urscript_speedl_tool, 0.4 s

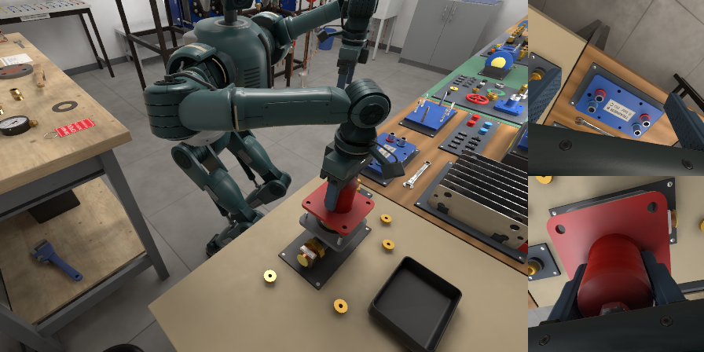R 161 404 388, 1 100 1, -71 1 -71, 54. L 238 333 759, 0 100 0, 43 0 90, 110. Base. Camera 1354, 1 67 74, 100 -1 0

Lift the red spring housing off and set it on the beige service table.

speedl(in_tool([0.041, 0.112, -0.135, 0.00, 0.00, 0.00]), a=5) # right
rq_move(153) # right
speedl(in_tool([0.000, 0.000, 0.000, 0.00, 0.00, 0.00]), a=5) # left
rq_move(0) # left
set_base([0.000, 0.000, 0.000])
